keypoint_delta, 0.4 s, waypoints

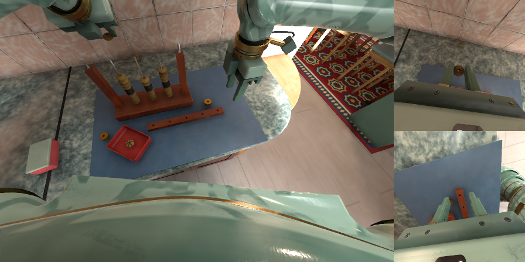R 111 304 285, -1 100 -1, 25 -1 -97, 46. L -248 202 397, -16 74 66, 97 0 25, 25. Base. Camera 426, 0 90 44, 100 0 0

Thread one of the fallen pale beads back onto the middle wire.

L582486452458501494476501481 B500500500
